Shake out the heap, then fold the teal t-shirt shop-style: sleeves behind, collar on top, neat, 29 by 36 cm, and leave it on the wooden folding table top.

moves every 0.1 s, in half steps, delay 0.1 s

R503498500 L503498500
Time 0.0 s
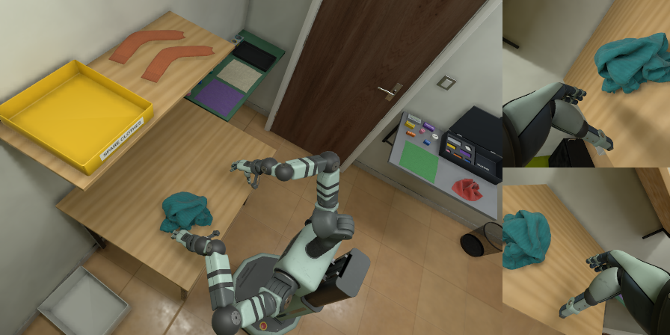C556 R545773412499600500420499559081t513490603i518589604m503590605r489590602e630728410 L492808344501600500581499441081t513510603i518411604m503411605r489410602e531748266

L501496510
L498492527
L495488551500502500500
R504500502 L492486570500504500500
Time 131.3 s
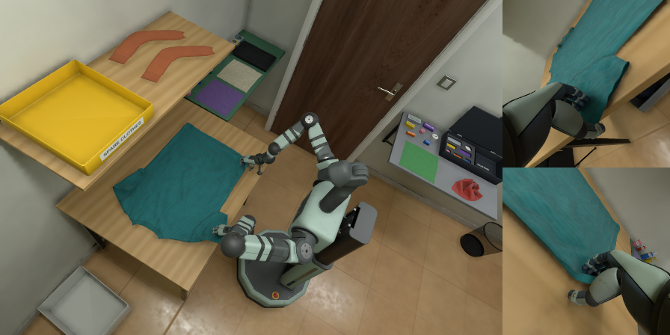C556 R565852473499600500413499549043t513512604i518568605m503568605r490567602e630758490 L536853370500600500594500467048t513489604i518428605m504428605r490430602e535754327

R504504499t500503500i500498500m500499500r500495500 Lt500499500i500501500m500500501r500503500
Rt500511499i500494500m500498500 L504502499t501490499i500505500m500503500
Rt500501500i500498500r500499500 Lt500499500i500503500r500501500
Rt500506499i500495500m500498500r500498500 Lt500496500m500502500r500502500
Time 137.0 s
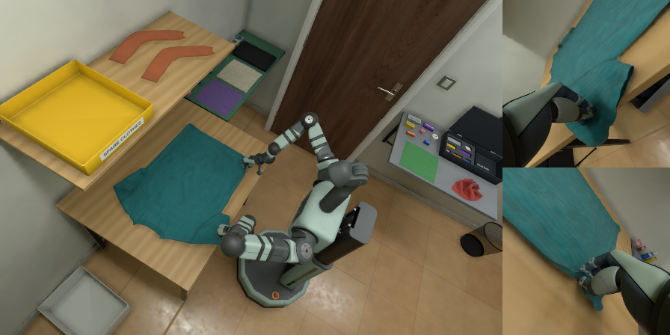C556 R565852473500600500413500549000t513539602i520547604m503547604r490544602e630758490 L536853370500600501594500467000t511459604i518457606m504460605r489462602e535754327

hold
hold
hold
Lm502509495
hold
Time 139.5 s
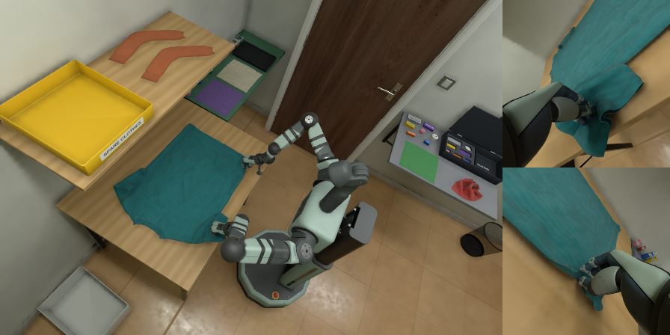C556 R565852473500600500413500549000t513539602i520547604m504547604r490544602e630758490 L527853374500600500594500467000t512455603i518458605m504461605r489462602e536755323

L473500509
L478502509
L484502506
hold
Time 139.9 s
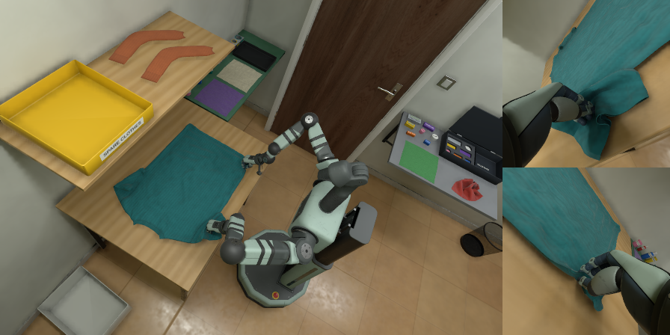C556 R565852473500600500413500549000t513539602i520547604m504547604r490544602e630758490 L523853376500600500594500467000t512455603i518458605m504461605r489462602e536755322

L497502500
hold
hold
L501498499
L501488499
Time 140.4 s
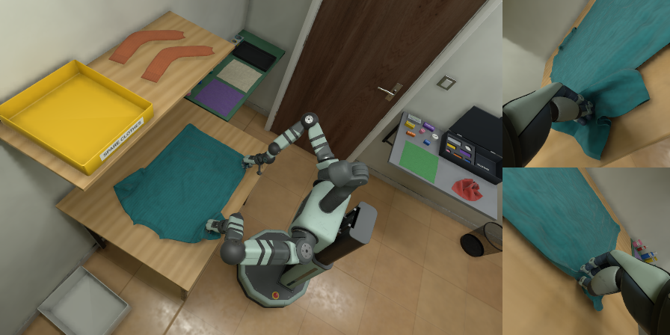C556 R565852473500600500413500549000t513539602i520547604m504547604r490544602e630758490 L522853376500600501594500467000t512455603i518458605m504461605r489462602e536755321

L501476499t506472483i497520490r500499500
L507468496503496506500t503486492i499507497m500499499r499492501
L512470495502492511500t501511501i500488501m499485501r498482502
L509482497t501531503i500475500m499472501r499471501
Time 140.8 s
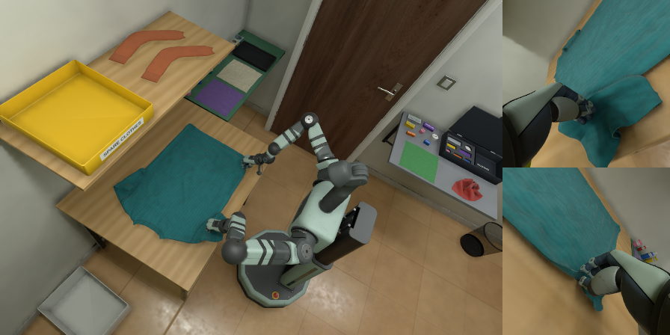C556 R565852473500600500413500549000t513539602i520547604m504547604r490544602e630758490 L522848375498600502595503469000t512454602i519456606m504460605r489458603e537752321

L503492500501498504500t501535503i500477500m500471502r501475499
Lt500530502i499481499m500481500
Lt499517499m500491499r501493498
Lm500497499
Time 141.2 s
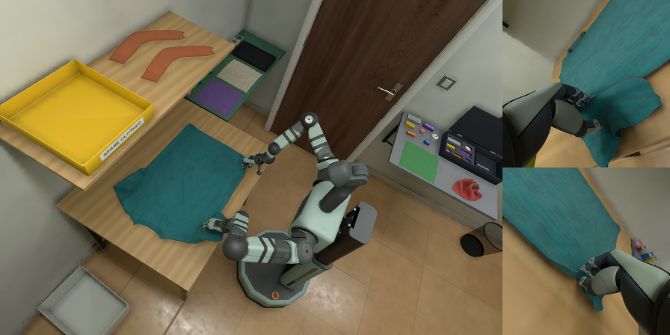C556 R565852473500600500413500549000t513539602i520547604m504547604r490544602e630758490 L523847375495600502595506470042t513486605i519432606m503432606r489431602e537750324

L503500500
Lr500499500
hold
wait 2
L506500495499500499500t500499500i500501500m500501500
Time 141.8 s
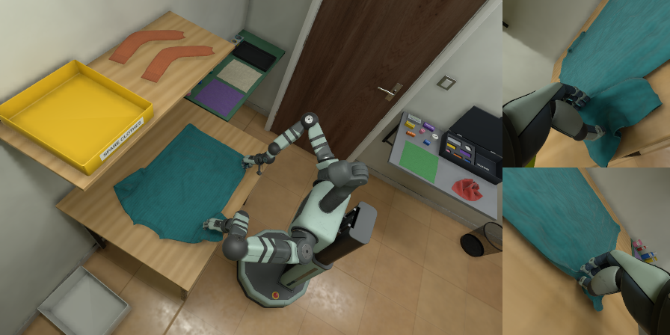C556 R565852473500600500413500549000t513539602i520547604m504547604r490544602e630758490 L523847375495600502595506470050t512492604i518429606m503429606r489429602e537751324

L512504489t500498500m500502500r500502500
L516506485499500499500t500496500i500502500m500501500r500504500
L518510484500500497500t501491500i500504500m500502500r500506500
L516514485t500499500i500501500r500501500
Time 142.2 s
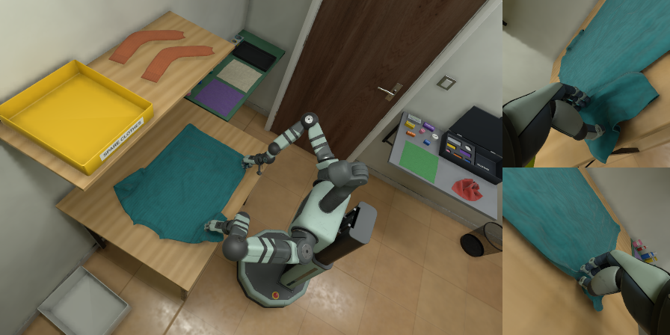C556 R565852473500600500413500549000t513539602i520547604m504547604r490544602e630758490 L525848373496600501595504470047t512490604i518431606m503430606r489431602e537751323

L513518488499500499500m500501500r500498500
L507518493
L504516499
Lt500501500
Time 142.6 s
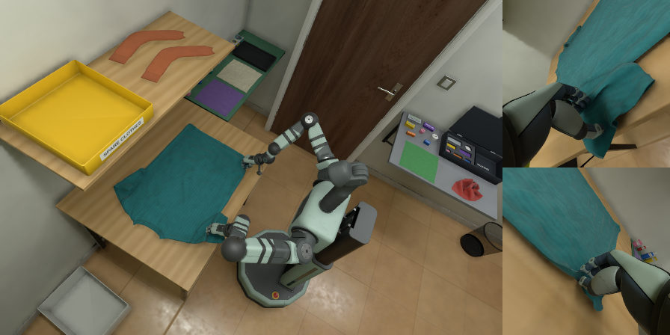C556 R565852473500600500413500549000t513539602i520547604m504547604r490544602e630758490 L527852371497600501595503470045t513489604i518431606m503432606r489431602e536753323

L501502499
hold
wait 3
L503502500m500499499
L503504500i499500499r501500501
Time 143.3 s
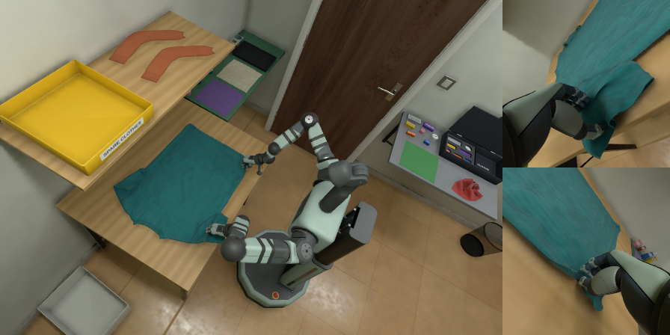C556 R565852473500600500413500549000t513539602i520547604m504547604r490544602e630758490 L527852371497600501595503470045t512489604i518431606m503432605r489431602e536754323

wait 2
L501502499r500501500
Li500500501m500500501
L501504499t500501500
Lr500500499
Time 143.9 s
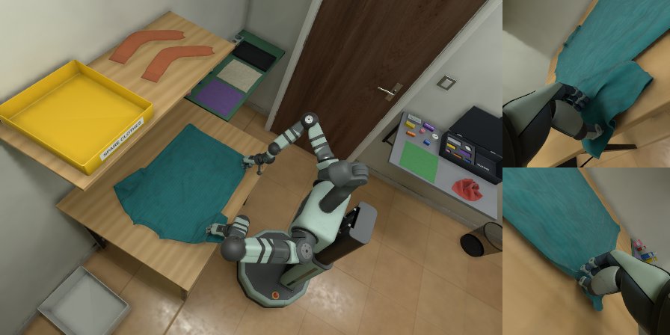C556 R565852473500600500413500549000t513539602i520547604m504547604r490544602e630758490 L527853371497600501595503470046t512489604i517431605m503431605r490431603e536754324

Lt500498500i500502500m500501500r500502499
Lt501496500r500504500
Lt501488499i500506499m500503500r500505500
Lt502480497i500510499m500505500
Lt502477495i500514498m500507499r500503500
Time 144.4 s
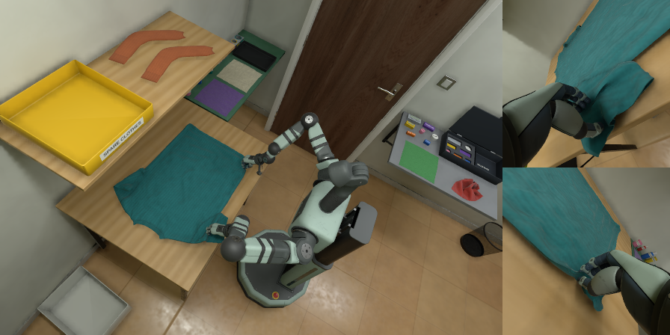C556 R565852473500600500413500549000t513539602i520547604m504547604r490544602e630758490 L527853371497600501595504470038t513484604i517434605m503433605r490436602e536754324

Lt501480495i500514498m500509499r500504500
Lt500490497m500508499r500506500
Lt500499500i500505499m500505500r500507500
Lt499505503i500501501r500507500
